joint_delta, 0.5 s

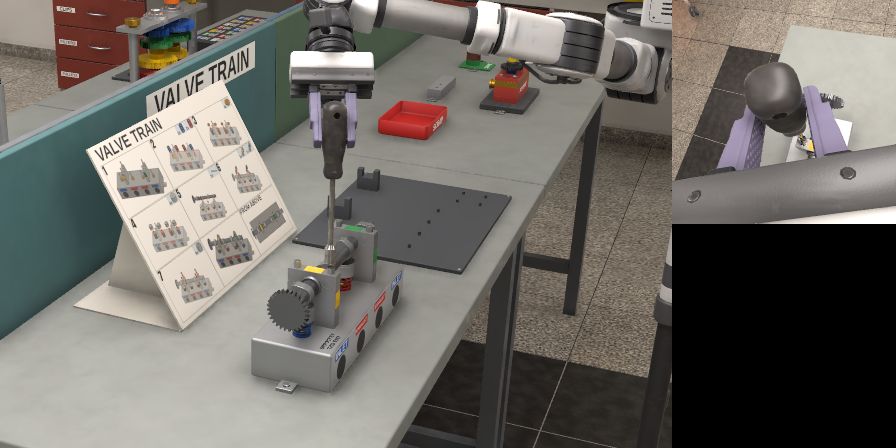R joints -83 108 89 60 -56 -98 95, 565 650 1199, -31 69 -66, 91 42 0, 32. Torso joints 690. Base. Camera 92 1967 1671, 31 -87 -39, -94 -35 3

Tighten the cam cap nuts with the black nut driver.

R495498499507501499497468 B500500500
